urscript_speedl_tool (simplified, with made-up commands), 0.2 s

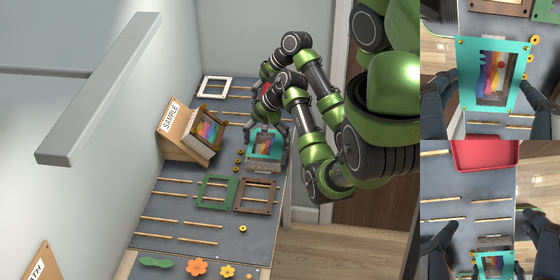R 129 1034 1434, 0 100 0, 97 0 -23, 113, tips 0 -65 145, 12 65 147, -12 64 147. L 90 1062 1262, -1 100 1, -97 -1 23, 104, tips 0 60 146, 12 -61 147, -12 -61 147. Base. Camera 1128, -5 63 77, 100 8 0

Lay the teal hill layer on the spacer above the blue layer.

right: speedl(in_tool([0.000, 0.000, 0.000, 0.00, 0.00, 0.00]), a=5)
right: rq_move(27)
right: set_thumb([0.000, 0.000, 0.000])
right: set_index([0.000, 0.000, 0.000])
right: set_middle([0.000, 0.000, 0.000])
left: speedl(in_tool([0.000, 0.002, 0.037, 0.00, 0.00, 0.00]), a=5)
left: rq_move(75)
left: set_thumb([0.000, 0.000, 0.000])
left: set_index([0.000, 0.000, 0.000])
left: set_middle([0.000, 0.000, 0.000])
set_base([0.000, 0.000, 0.00])
